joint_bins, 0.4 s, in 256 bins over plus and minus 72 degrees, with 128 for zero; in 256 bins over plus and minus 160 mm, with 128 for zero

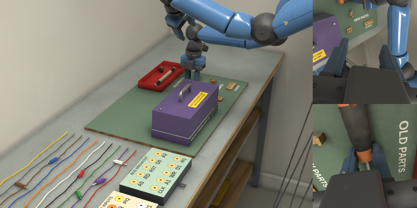R joints 29 13 75 0 -88 -89, 461 -429 28, 0 0 -100, 86 -51 0, 26. L joints -29 48 62 45 -106 -5, 531 -207 335, -35 -58 -74, -62 -45 64, 55. Torso joints 819. Base. Camera 788 1435 873, -9 -89 -45, -100 8 2

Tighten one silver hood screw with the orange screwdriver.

128 127 135 129 122 128 0 128 128 128 128 128 128 150 128 128 128 128
